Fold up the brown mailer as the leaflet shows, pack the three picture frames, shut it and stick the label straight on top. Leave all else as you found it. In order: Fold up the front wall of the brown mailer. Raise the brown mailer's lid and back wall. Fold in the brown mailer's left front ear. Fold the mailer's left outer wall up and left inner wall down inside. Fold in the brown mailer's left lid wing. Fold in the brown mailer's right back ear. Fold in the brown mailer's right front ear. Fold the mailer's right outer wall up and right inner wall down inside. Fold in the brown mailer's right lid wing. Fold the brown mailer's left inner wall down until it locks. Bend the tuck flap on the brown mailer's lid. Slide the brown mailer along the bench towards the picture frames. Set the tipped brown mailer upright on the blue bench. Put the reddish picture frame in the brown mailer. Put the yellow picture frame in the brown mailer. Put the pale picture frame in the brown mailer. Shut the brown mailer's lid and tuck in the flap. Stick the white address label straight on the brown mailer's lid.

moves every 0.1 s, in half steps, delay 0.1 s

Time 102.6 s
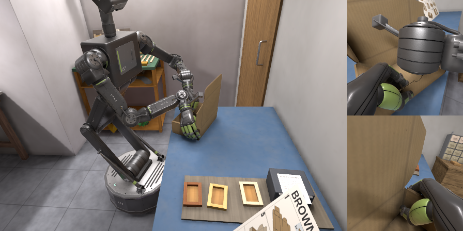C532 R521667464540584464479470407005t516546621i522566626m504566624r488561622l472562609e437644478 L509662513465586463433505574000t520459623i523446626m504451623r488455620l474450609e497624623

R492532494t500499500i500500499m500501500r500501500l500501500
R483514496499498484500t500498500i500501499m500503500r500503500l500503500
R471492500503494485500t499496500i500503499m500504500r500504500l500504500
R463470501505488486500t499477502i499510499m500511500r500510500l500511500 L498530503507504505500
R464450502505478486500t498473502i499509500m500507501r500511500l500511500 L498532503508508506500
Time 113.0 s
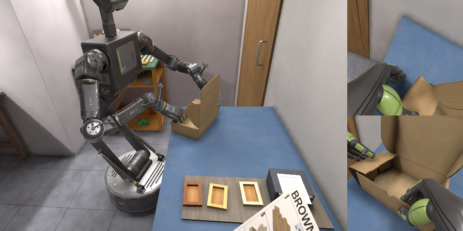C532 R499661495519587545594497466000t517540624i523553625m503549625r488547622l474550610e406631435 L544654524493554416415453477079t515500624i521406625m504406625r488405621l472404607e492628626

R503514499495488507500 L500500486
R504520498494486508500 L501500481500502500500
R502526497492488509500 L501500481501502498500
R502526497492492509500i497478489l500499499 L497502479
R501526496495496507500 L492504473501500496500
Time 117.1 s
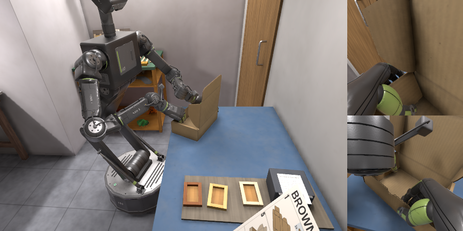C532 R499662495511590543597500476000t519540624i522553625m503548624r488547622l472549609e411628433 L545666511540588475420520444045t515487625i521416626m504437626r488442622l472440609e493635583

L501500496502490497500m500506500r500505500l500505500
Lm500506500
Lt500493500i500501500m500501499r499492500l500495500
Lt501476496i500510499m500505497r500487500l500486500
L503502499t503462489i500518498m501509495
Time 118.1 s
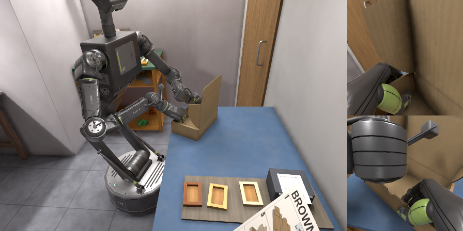C532 R499662495511590543597500476000t519540624i522553625m503548624r488547622l472549609e411628433 L545666510544587479425523438003t517459619i521437623m504444625r488436621l472434609e492636579

L505500503478500514500t501476489i500510497m502527486r500503500l501506500
Lt501474488i500510497m503527485r500502500
Lr500502500l500503500
Lm503527483r500502500
hold
hold
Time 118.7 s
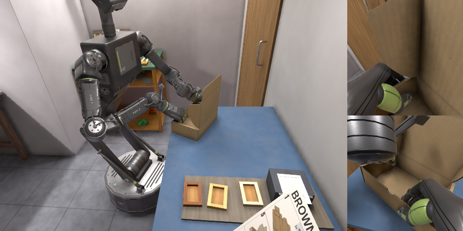C532 R499662495511590542597500476000t519540624i522553625m503548624r488547622l472549609e411628433 L546665511537587469423510436003t516462622i520441623m503447627r488443620l472445609e492636583

L499512494507500493500t501474488i500507498m502520489r500502500
L497520491517500482500t500477490i500505498e498498482
L497530491516500477500t499480491i500505498e494502484
L498536489510502475500t498483492i500505498r500501500e488508489
L500536490505502486500t501479490m501516492
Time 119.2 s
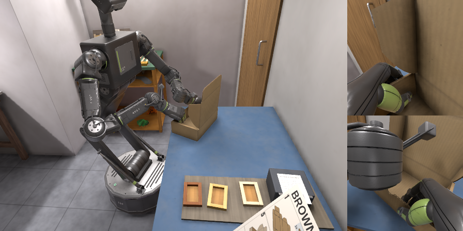C532 R499662495511590542597499476000t519540623i522554626m503548624r488547622l472549609e411628433 L545666511550583477426527438002t517460622i520439623m504446628r488445620l472445609e492636581

Lt501479491m501516493
Lt501480491m500516493r500501500
Li500506498
L502534489495500494500t499481491
L502532489t499482492m496516493
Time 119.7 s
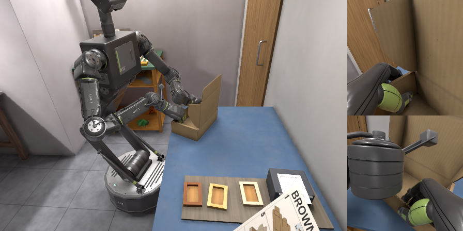C532 R499662495511590542597499476000t519540623i522554626m503548624r488547622l472549609e411628433 L545666511551583480426530440003t519460622i521438623m508445628r488447620l472445609e492636580

L501534491t499484493i499504499
L501538496t499487495i500503499m499515493
L499542502t500490497i500503500m505513494
L499544502t499492497i500502499
Lt499493498i500502500m503513494r500499501
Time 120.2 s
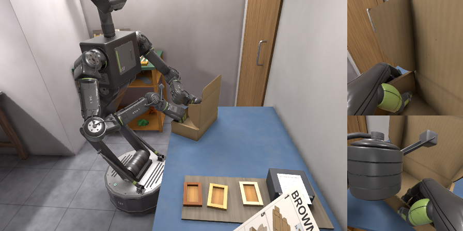C532 R499662495511590542597499476000t519540623i522554626m503548624r488547622l472549609e411628433 L545666510551583479425530441003t518459621i521436624m503445629r488447620l472445609e492636580

Lt498494498
Lt498495498i500501500
L500540500r500501500
Lt498495498
Lt498497499m500510496
L500538500t499499500i500501500m500503499r500499500
L500536500t500501500i500499500m500499500r500498500l500499500
L501532503t500503500i500497500m501497500r500496500l500496500
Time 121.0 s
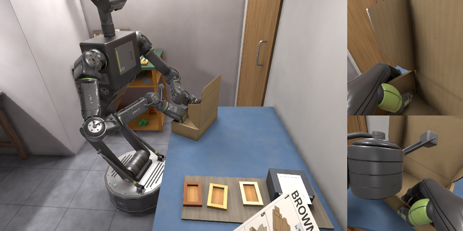C532 R499662495511590542597499476000t519540623i522553626m503548624r488547622l472549609e411628433 L545667511550584479425530441004t519459621i521435624m503444629r488446621l472445609e492636580

L501526503491498492500t500505500i500495500m501496499r500494500l500494500
L501506506486502495500t498520502i500483501m501479497r500480501l500480500
R501526498 L498482513482506498500t497518503i500487501m501478496l500484500
R498528499497506505500 L490460525481516499500i500494500m500486497r500487500
R496532499497508505500 L481446535483528503500t498506501i500504500m499498499l501494499e516490591
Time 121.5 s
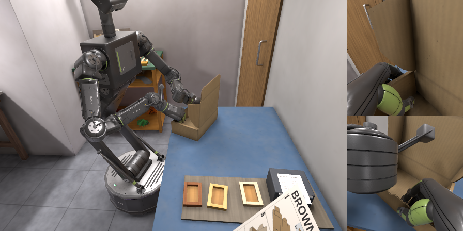C532 R499662495511590543597500476000t519540623i522553625m503548624r488547622l472549609e411628433 L544665511547584474423525441037t517475623i521421625m505426626r488429622l471428610e492637584

R496532499497506505500 L479438541484534506500e519480600
L485432540483534510500l501497500e517472599
L502432540487536513500m500501500e519462593
L520434535491536513500t500495500i500505500m500505500r500505500l500506500e523450586
R496532499 L532432524497538512500m500505500l500505500e530442566
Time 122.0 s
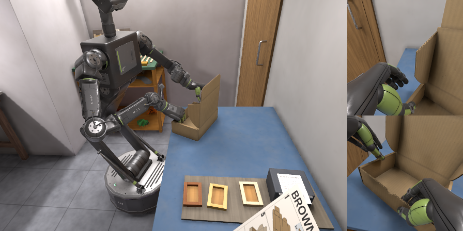C532 R499662495513590542596499473000t519541623i522554626m503548624r488547622l472549609e410629434 L539649520529582450407511464042t515481624i521425625m504424625r488424621l472422609e497631609

L538426509500538510500i500505500m500505500r500505500l500505500e533438544
L538424494503540507500t500491498i500504499m500503499r500502500e536438522
L536422483505540506500t499500500i501500500m500501500l500501500
L534422479505540506500t500489498i500506499m500503499
L534420479507538505500t500503501i500498501m500499501r500501500l500501500
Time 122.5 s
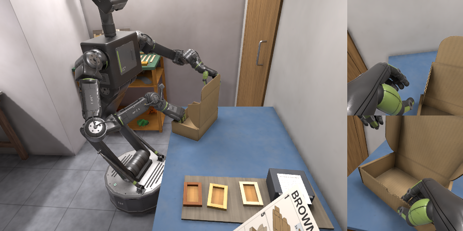C532 R499662495513590542596499473000t519541623i522554626m503548624r488547622l472549609e410629434 L548627521500584446400502503027t515473624i521431625m504430625r488430621l472428609e508612618

L531428473513532502500t501495499i500503500m500502500
L526434462520528499500t500505501i500498500m500501500
L525438456524528497500m500501500
L524440458525526495500i500499500
L516442455525524495500
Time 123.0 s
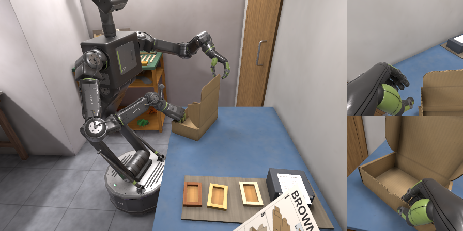C532 R499662495513590542596499473000t519541623i522554626m503548624r488547622l472549609e410629434 L555610514487590459404499529026t515473624i521432625m504432625r488431621l472429609e516600606

L506446448525524495500
L485454437522522496500
L466462426518520495500
L453468420517520497500
L453472424517518497500e489450420
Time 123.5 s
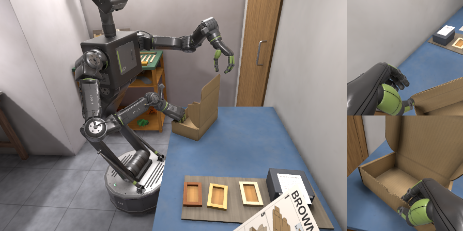C532 R499662495513590542596499473000t519541623i522554626m503548624r488547622l472549609e410629434 L553597499484597483413494548027t515474624i521432625m504432625r488431621l472429609e520584584

L470482452
L490494486503502499500
L502502504500500500500
hold
L502502504498500499500t500498500i500502500m500503500r500503500l500503500
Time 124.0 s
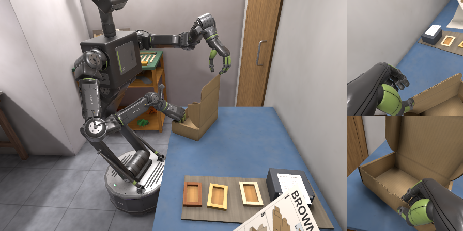C532 R499662495513590542596499473000t519541623i522554626m503548624r488547622l472549609e410629434 L546593489484598492417491555027t515474624i521432625m504432625r488431621l472429609e518577573

L495518507496500495500t500492498m500502499
L491536513492500490500t500496500i500503500m500504500r500504500l500505500
L492550512494500491500t500497500i500504500m500505500r500505500l500505500
L497550508t500499501r500505500l500505500
L499536502t500498500i500504500m500505500r500505500l500506500
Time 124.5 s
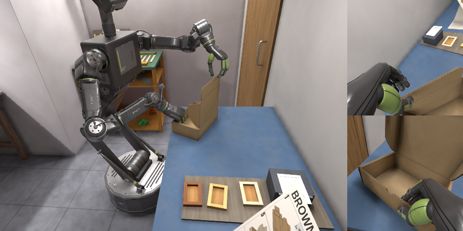C532 R500662495513590542596499473000t519541623i522554626m503549624r488547622l472549609e410629434 L545600491490599488416498555018t515469624i521436625m504436625r488436621l472434609e519584579

L501520498t500497500i500504500m500505500r500505500l500506500
L501512498t500496500i500504500m500505500r500505500l501506500
L499510502498500499500i500504500m500505500r500505500l501506500
L497506505492500487500t500497500i500504500m500505500r500505500l500505500
L495504507484500474500t500496500i500504500m500505500r500505500
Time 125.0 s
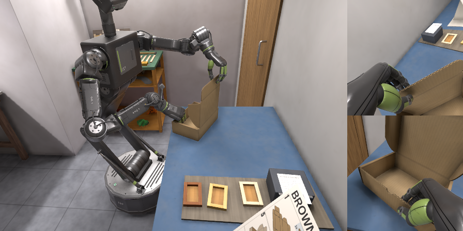C532 R500662495513590542596499473000t519541623i522554626m503549624r488547622l473549609e410629434 L545606491491599487416500555006t515465624i521442625m504445625r488445622l473445609e519589582

L493502507478500468500i500504500m500504500
L493502507477500467500t499500500i500504500
L493504507478500468500t500501500i500505500m500500499r500500499
L494506505478500468500t501487496i500505498m500503498r500502499l501502499
L495508504478500468500t503475490i499510495m501506497r500503499e490536536
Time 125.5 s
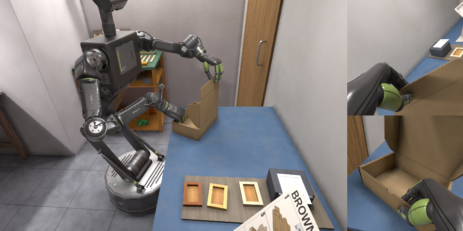C532 R500662495513590542596499473000t519541623i522554626m503549624r488547622l472549609e410629434 L544607492517594470421531552001t515464625i521447626m504448626r487448622l472446610e518597591

L499512502478500468500t504467484i499513492m501509496r501503499
L508518496477498467500i499514493r501504498
L517526490477498467500t503470485r501505498l501504499
L526540484478498468500t503471486m500509495r501505498
L532554481478498468500
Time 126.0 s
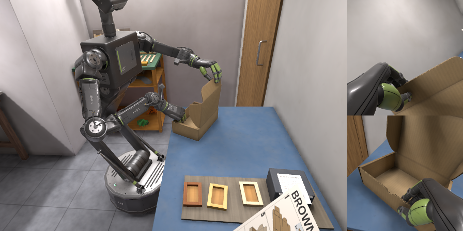C532 R500662495513590542596499473000t519541623i523554626m503549624r488547622l472549609e410629434 L546608491546574450438567542000t516460623i522447625m504449625r488448622l472444610e512611599

L534568479478498468500t503472487m501510495e456578497
L532578481477496470500t503472486m502509495r500504498l501504499e449582489
L531578483479498471500
L530574484480498472500e446566473
L530574484480498472500e466538465
